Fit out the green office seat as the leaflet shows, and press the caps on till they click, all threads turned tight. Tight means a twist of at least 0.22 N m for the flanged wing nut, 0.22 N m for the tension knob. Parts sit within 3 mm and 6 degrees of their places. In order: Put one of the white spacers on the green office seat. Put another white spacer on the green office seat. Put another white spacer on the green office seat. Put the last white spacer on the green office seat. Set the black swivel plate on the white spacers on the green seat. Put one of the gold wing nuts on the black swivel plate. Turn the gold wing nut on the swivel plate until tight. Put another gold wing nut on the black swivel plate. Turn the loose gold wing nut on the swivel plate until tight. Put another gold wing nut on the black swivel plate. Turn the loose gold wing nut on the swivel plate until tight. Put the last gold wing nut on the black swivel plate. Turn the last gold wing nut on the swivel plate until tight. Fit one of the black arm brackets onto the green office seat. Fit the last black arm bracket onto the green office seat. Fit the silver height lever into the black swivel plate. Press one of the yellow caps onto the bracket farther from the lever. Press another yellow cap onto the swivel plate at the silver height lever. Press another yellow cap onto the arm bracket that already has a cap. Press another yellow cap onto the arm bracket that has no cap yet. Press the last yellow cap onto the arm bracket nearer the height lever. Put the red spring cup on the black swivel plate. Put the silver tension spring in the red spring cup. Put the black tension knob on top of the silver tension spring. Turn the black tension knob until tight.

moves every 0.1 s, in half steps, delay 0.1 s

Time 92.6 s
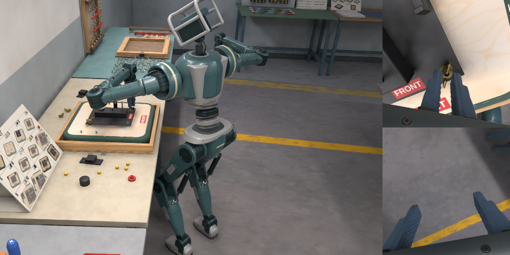C530 R554717823500600500412500548070e613677780 L427728705500600498563502578014e398686637

R518518537501590498500e497500505 L470408459e499432453
R517518534500592500500e497496505 L450418432500500500500
R516516536502592501500e497494505 L435444412503500500500
R518518537501590498500e494494508 L426472401
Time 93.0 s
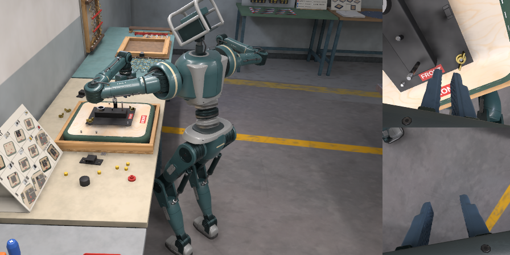C530 R558721833500600499470501595031e612677782 L419708694500600499563501578014e401673621

R519518538501590498500e493490510 L422490395
R520520541501590498500e492484511 L421496394500500500500
R522524548500588500500 L419502393
R523524551502582501500 L422508395502498501500
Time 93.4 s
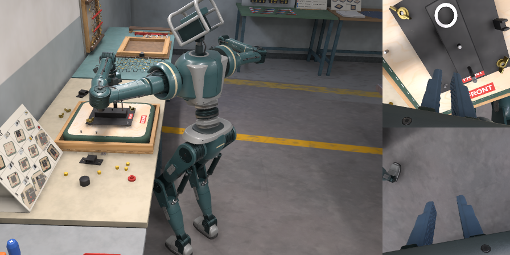C530 R562725840500600499529501596030e611675783 L404706674500600500563500578014e413668601

R517518534503554500500 L435524412
R507506515501522498500 L452538436
L474532464
R500500500 L489514487
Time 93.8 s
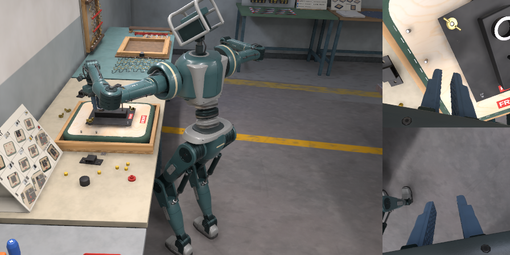C530 R565728847500600500564500577030e609672786 L390710655501600501562499578014e426662589

L498502499
hold
hold
hold
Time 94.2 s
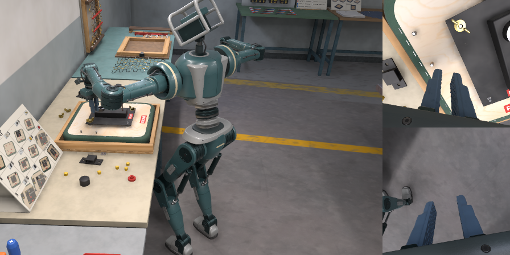C530 R565728847500600500564500577030e609672786 L389712654500600500563500578014e427662588

B500500501
B500499504
B500498510
B500497517
B499497523
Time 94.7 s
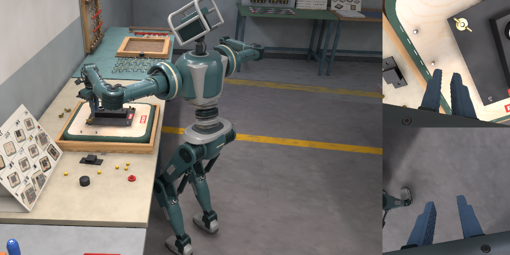C530 R562728849500600500563500578030e606672789 L390712652500600500561500579014e430662586

B499496529
B499494535
B499493541
B499492546
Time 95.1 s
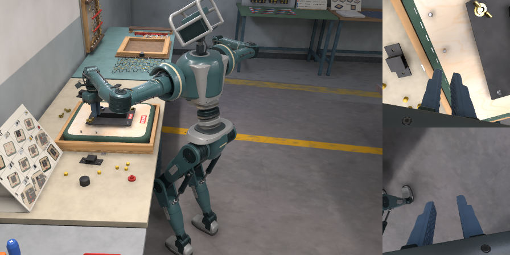C530 R550728852500600500556500583030e600672795 L394712642500600500555500584014e438662581

B499492551
B499491556
B499490560
B499489565
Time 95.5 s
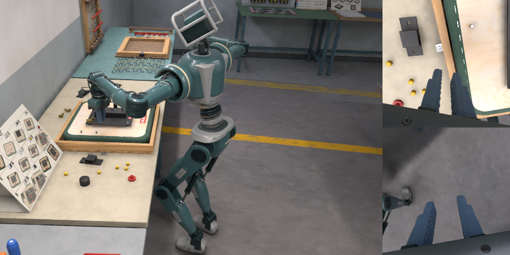C530 R527728857500600500543500590030e585672808 L404712626500600500541500591014e457662572

B499489568
B499488572
B499488575
B499487579
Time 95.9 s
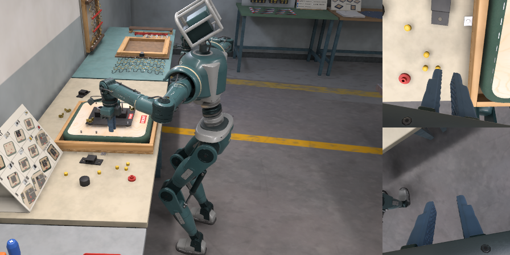C530 R491728857500600500521500598030e554672824 L425712604500600500519500598014e492662563

B499487581
B499487582
B499487584
B499486586
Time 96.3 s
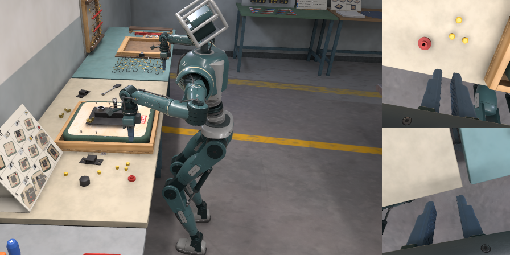C530 R458728850500600500500500600030e531672831 L447712589500600500498500600014e518662562

B499486586
B499486586
B499486586
B499486585
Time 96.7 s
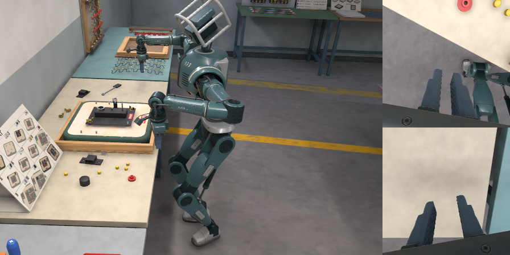C530 R417728829500600500471500596030e488672831 L482712576500600500469500595014e561662572

B499486584
B499486583
B499487580
B499488578
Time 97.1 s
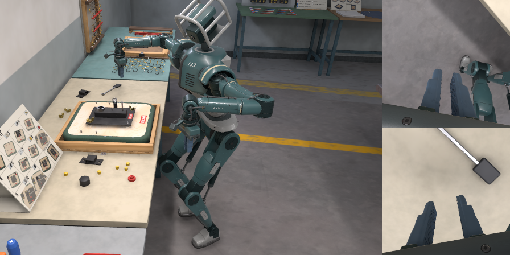C530 R391728806500600500451500587030e464672825 L510712573500600500449500586014e585662585

B499488575
B499488572
B499489568
B499490564
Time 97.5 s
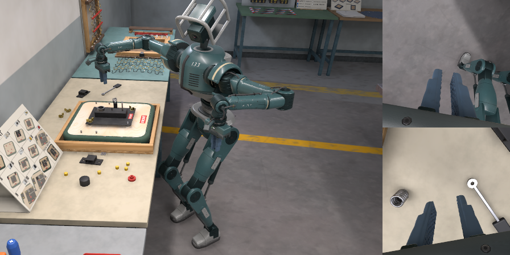C530 R371728777500600500433500574030e437672812 L539712577500600500431500572014e609662605

B499490560
B499491555
B499492550
B499493545
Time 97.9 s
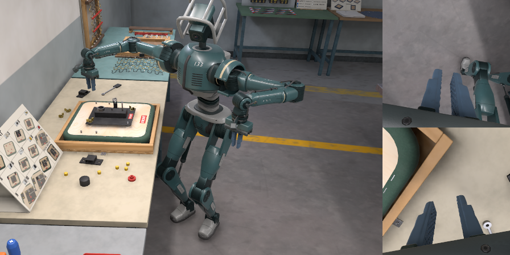C530 R359728751500600500420500560030e418672797 L561712584500600500419500559014e625662625

B499493540
B499494533
B499496527
B500497522
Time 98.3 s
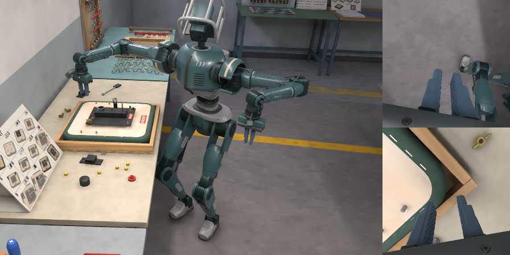C530 R354728732500600500413500550030e407672786 L575712592500600500412500548014e633662640

B500498516
B500498510
hold
hold
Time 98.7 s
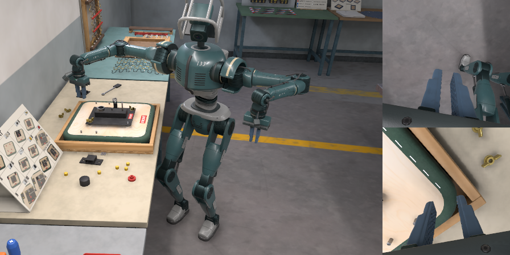C530 R353728724500600500411500546030e403672780 L580712595500600500410500544014e636662646

hold
hold
R496502499
R479510492
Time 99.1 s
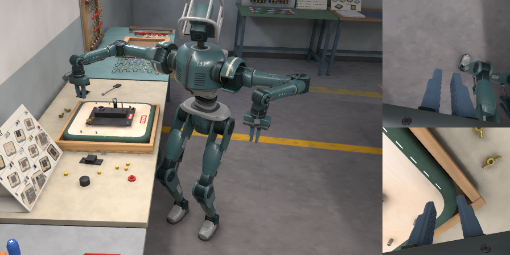C530 R353728724500600500411500546030e403672780 L580712595500600500410500544014e636662646

R457520484
R433530477500498500500
R417540472e459472412
R414544468499496502500e460486398
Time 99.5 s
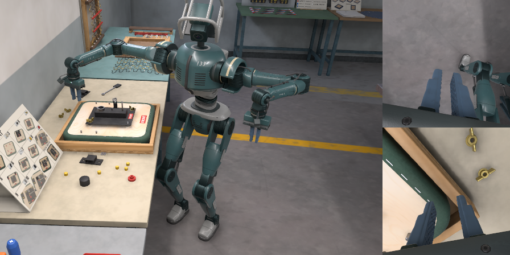C530 R344732721501600500411500545030e398667772 L580712595500600500410500544014e636662646

R419546469e467506388 Le501500498
R433548474
R451556482499498502500
R473544490
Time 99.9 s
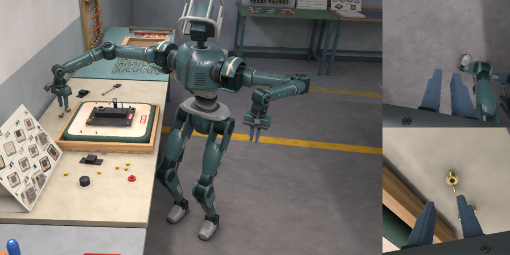C530 R327742714501600500410501544030e391667749 L580712595500600500410500544014e636662646

R488522496
hold
hold
R500502500
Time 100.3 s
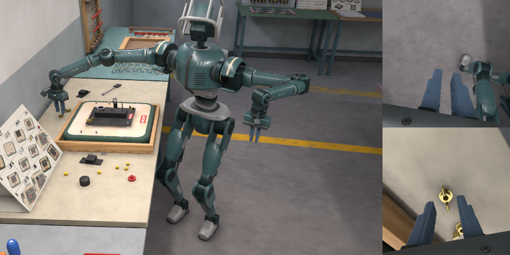C530 R324748713500600499410501543030e391672741 L580712595500600500410500544014e636662646

R500516500502500501500
R501528498
R501530498
R500524500
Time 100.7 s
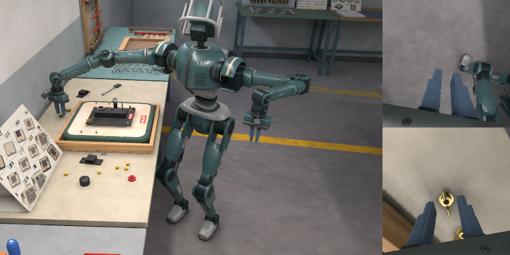C530 R324752713500600500410500543030e391674740 L580712595500600500410500544014e636662646

R500514500
hold
hold
R500500500500500500479
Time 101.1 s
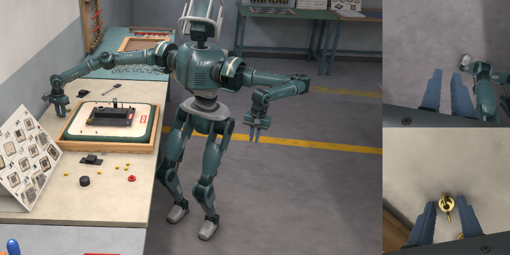C530 R324755713500600500410500543030e391676738 L580712595500600500410500544014e636662646

hold
hold
hold
hold
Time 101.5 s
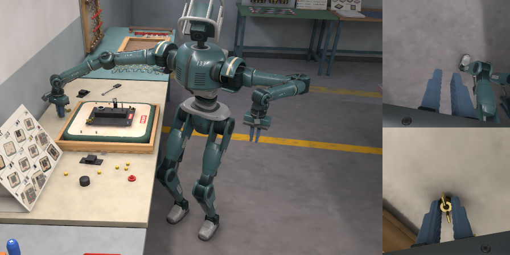C530 R324755713500600500410500543015e391676738 L580712595500600500410500544014e636662646

hold
R500500500500500500494
R500500500500500500504
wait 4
R507472497
R512440494
R520410492
R524392490
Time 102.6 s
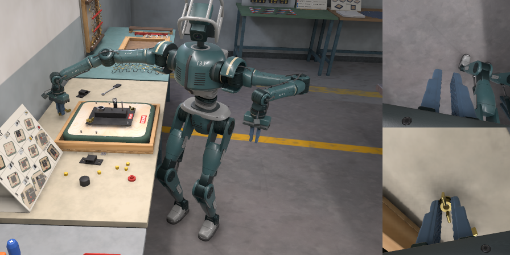C530 R326746712499600500410500543015e391668746 L580712595500600500410500544014e636662646

R528380488
R533380484500502497500
R548388478
R564402472501502498500
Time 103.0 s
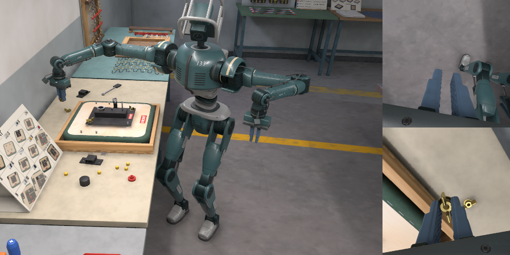C530 R331724710499600499410500543015e392662754 L580712595500600500410500544014e636662646

R584424464501504498500e514488539
R602448457e511492533
R614472451501502498500
R618490449501502498500
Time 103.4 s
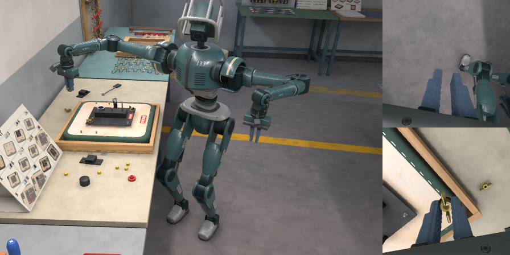C530 R348707703499600500411499545015e395659762 L580712595500600500410500544014e636662646

R619500450500502497500
R619502450500502497500
R619500450500502497500
R620500448500502497500e494480474
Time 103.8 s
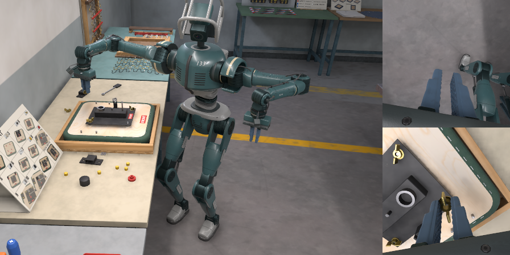C530 R373705692498600500411499546015e395660764 L580712595500600500410500544014e636662646

R620502448500502497500e494468464
R619502450e493468455
R619506450501502498500e491468440
R616516450e493468427
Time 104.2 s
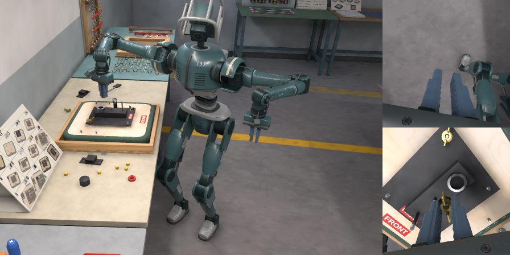C530 R398705682498600500412499547015e394654757 L580712595500600500410500544014e636663646

R609540455500502497500e496474423
R595562460
R566578473501502496500
R536582487
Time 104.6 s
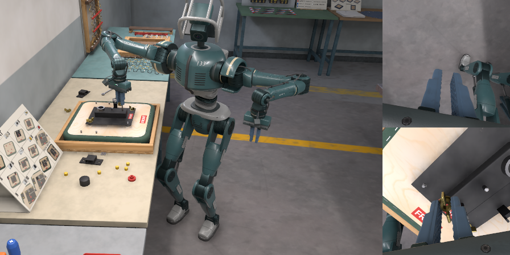C530 R423715672498600500413499549015e393649738 L580712595500600500410500544014e636662646

R517566493
R511544495
R507524497
hold
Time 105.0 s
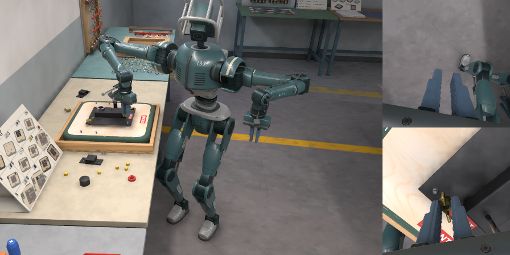C530 R426727670500600501413500549015e392652734 L580712595500600500410500544014e636662646

hold
hold
R507508483
R512514469
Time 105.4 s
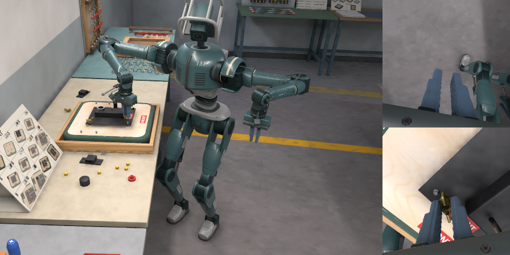C530 R427728669500600500413500549015e392653732 L580712595500600500410500544014e636662646

R509516477
R503514492
R500514500
R500512500499508502500e502500494
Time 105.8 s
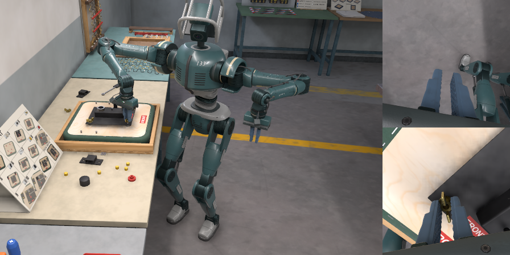C530 R428731666500600501413500549015e393653728 L580712595500600500410500544014e636662646

R500506500499548502500e502494497
R500502500500588500500
R500502500500608500500
R500502500500604500500e501496498
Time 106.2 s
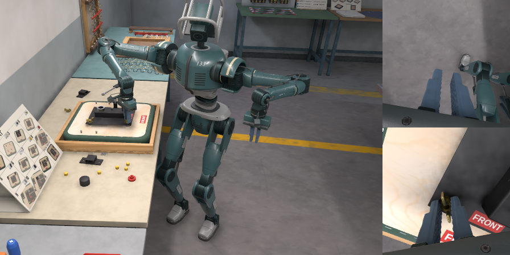C530 R428732666500600500442500581015e393653728 L580712595500600500410500544014e636663646

R500502500500568500500
hold
hold
hold
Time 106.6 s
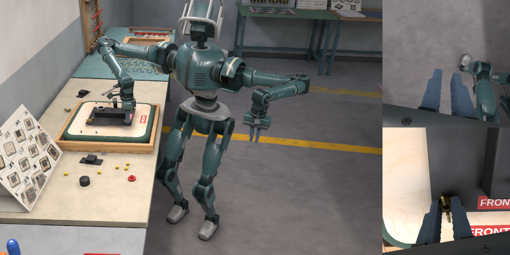C530 R428732666500600500479500598015e393653727 L580712595500600500410500544014e636663646

R500502500500500500524
hold
hold
hold
hold
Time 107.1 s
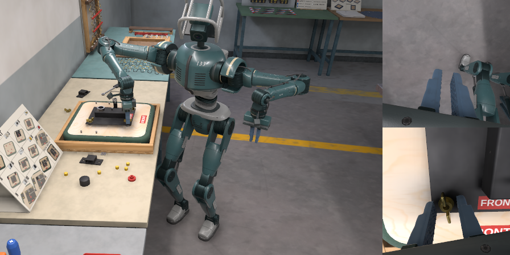C530 R428733666500600500479500598034e393653727 L580712595500600500410500544014e636663646

hold
R508496499
R520492497
R530492492500496500500
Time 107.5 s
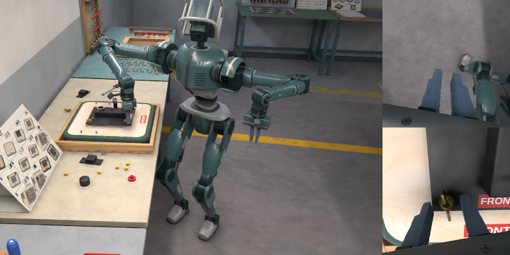C530 R429732666500600500479500598039e393653727 L580712595500600500410500544014e636663646

R531496488500492500500
R527500483500488500500
R520502472500486500500
R510500468501486498500
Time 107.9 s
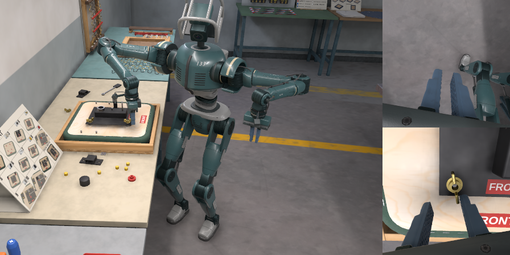C530 R435731663499600500472499596039e394652721 L580712595500600500410500544014e636663646

R499500467500486500500
R481500472500486500500
R461500475500486500500
R454500485498486499500
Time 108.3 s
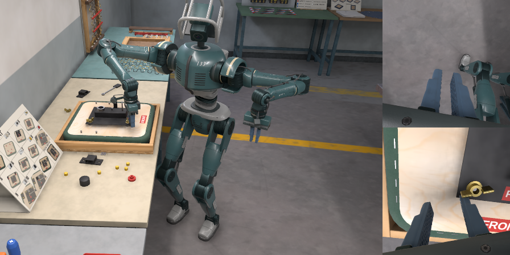C530 R433731656500600501461499592039e395652716 L580712595500600500410500544014e636663646

R459500495497486500500
R472500512500486500500
R479500527500486500500
R488500533500486500500
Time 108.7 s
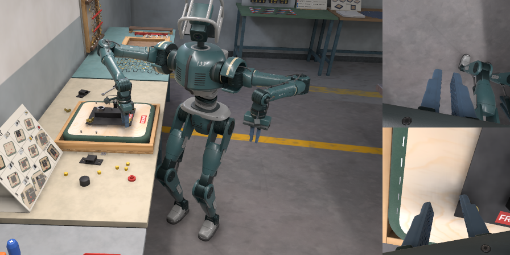C530 R427731657500600500453500588038e394653720 L580712595500600500410500544014e636663646

R499500536500486503500e496496527
R516500536502486501500e498490520
R538500537500486500500
R546500528500486500500
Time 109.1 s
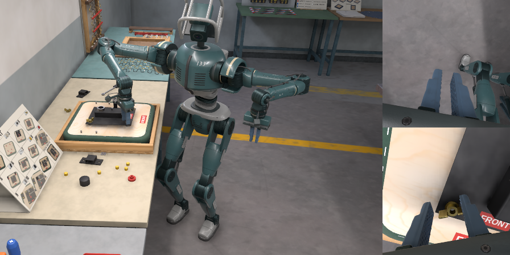C530 R427731664499600500444500583039e393653726 L580712595500600500410500544014e636663646

R544500514501486498500
R535500496501486498500
R532500483500486500500
R523500475500486500500
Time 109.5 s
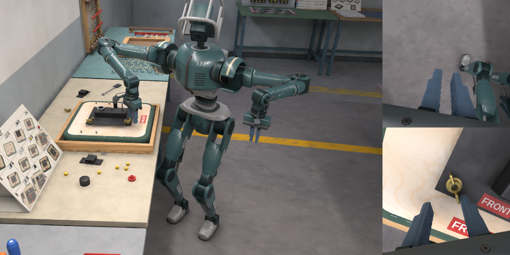C530 R436731666499600500436499577039e394652724 L580712595500600500410500544014e636663646

R512500469500486500500
R496500465500486500500
R476500461498486499500
R464500467498486499500
